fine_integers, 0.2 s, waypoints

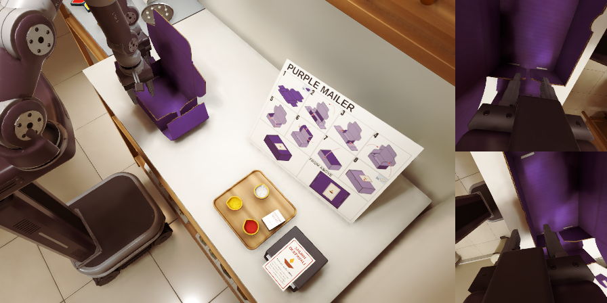R 362 -38 117, 0 1 -100, 100 -10 -1, 50. L 431 110 81, -6 0 -100, -100 0 6, 43. Base. Camera 167 -734 917, 30 39 -87, 78 -62 -1
36167,-3771,11662,-23204,-21058,-17,5047,43079,10960,8070,21882,-21858,-649,4291,0,0,0

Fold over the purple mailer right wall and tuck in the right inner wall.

37262,-4489,12737,-24696,-19012,98,5297,43147,11003,7228,21860,-21841,-692,4410,9,-3,-1
